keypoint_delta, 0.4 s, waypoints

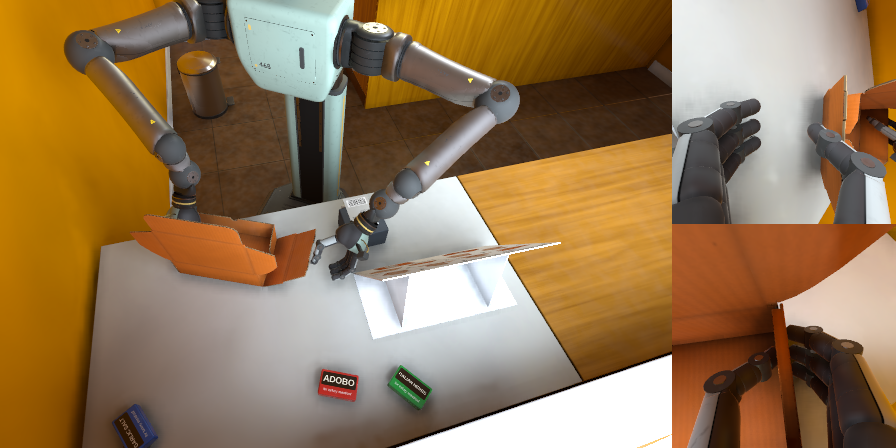R -395 896 499, -14 80 -58, -97 0 22, 3, tips 0 -10 142, 23 10 145, 0 11 145, -23 12 145. L 5 876 466, -62 68 -40, -77 -63 13, 50, tips 0 34 145, 23 -33 146, 0 -33 146, -23 -33 146. Base. Camera 1713, 3 82 57, 100 -4 0

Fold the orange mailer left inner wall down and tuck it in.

R499502500496501502505501500t500521487i500490496m500488494r500483491 L475488501489480500488495502t500500500i500501500m500500500r500500500 B500500500
